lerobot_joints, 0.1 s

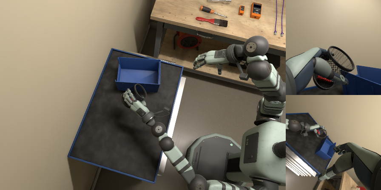R joints 161 -9 1 31 64 -95 -56, 475 -179 373, 0 0 -100, 100 0 0, 81, tips 13 -10 103, 18 89 104, 3 90 105, -11 90 102. L joints 92 11 104 55 5 10 -57, 746 -71 178, 48 -80 -35, -73 -14 -67, 79, tips 12 8 104, 17 -84 105, 3 -82 106, -11 -86 102. Torso joints 623. Camera 625 271 1087, 9 -36 -93, -96 -28 2
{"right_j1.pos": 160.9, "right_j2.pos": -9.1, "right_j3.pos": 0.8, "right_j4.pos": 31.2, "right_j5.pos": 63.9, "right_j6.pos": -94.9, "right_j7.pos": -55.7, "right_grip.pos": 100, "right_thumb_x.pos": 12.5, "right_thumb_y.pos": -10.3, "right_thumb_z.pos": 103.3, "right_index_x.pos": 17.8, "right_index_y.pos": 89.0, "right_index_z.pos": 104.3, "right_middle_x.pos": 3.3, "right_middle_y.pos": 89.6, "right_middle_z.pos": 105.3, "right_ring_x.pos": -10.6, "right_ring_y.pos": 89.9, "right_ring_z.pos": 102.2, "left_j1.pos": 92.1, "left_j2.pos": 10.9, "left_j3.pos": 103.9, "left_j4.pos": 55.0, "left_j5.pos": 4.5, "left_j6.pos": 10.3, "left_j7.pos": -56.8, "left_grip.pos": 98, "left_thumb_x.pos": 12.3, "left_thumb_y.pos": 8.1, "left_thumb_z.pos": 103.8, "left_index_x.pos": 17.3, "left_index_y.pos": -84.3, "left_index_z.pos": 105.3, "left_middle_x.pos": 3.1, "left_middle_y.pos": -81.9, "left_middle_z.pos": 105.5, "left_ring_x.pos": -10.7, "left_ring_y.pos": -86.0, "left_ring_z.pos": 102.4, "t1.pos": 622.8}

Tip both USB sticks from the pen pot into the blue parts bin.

{"right_j1.pos": 160.9, "right_j2.pos": -9.0, "right_j3.pos": 0.9, "right_j4.pos": 31.4, "right_j5.pos": 64.1, "right_j6.pos": -94.8, "right_j7.pos": -56.0, "right_grip.pos": 100, "right_thumb_x.pos": 12.5, "right_thumb_y.pos": -10.3, "right_thumb_z.pos": 103.3, "right_index_x.pos": 17.8, "right_index_y.pos": 89.0, "right_index_z.pos": 104.3, "right_middle_x.pos": 3.3, "right_middle_y.pos": 89.6, "right_middle_z.pos": 105.3, "right_ring_x.pos": -10.6, "right_ring_y.pos": 89.9, "right_ring_z.pos": 102.2, "left_j1.pos": 93.5, "left_j2.pos": 7.0, "left_j3.pos": 101.0, "left_j4.pos": 52.4, "left_j5.pos": 1.4, "left_j6.pos": 11.5, "left_j7.pos": -59.9, "left_grip.pos": 79, "left_thumb_x.pos": 10.4, "left_thumb_y.pos": -17.0, "left_thumb_z.pos": 106.9, "left_index_x.pos": 18.3, "left_index_y.pos": -75.3, "left_index_z.pos": 107.2, "left_middle_x.pos": 3.4, "left_middle_y.pos": -68.2, "left_middle_z.pos": 105.2, "left_ring_x.pos": -10.5, "left_ring_y.pos": -82.2, "left_ring_z.pos": 102.6, "t1.pos": 622.8}
